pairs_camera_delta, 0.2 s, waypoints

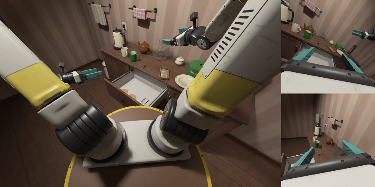R 199 -361 605, -31 -50 81, 83 -55 -2, 110. L -291 -149 656, 78 -36 52, 62 33 -71, 110. Camera 1400, 0 -67 -75

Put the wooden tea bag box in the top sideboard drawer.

R: position x=+0 y=+0 z=+0 | L: position x=+0 y=+0 z=+0
